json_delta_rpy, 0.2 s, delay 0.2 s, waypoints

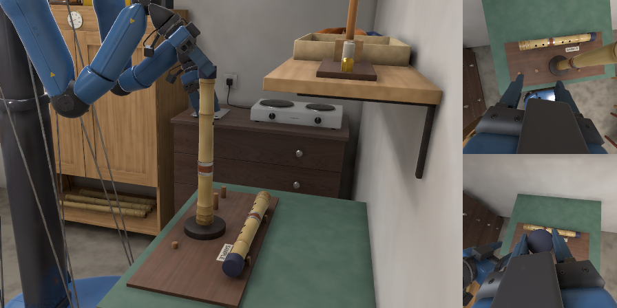R 517 -58 481, 65 23 -73, 33 -94 0, 47. L 472 87 334, 40 -13 -91, -31 -95 0, 65. Base. Camera 854 -1107 623, -23 92 -32, 97 26 4

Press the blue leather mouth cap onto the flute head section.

{"right": {"position": {"x": 0.1, "y": -0.3, "z": -9.9}, "grip": 0.40}, "left": {"position": {"x": -0.6, "y": -0.1, "z": 0.2}}, "base": {"forward": -0.1, "left": -0.2, "turn_left": 0.0}}
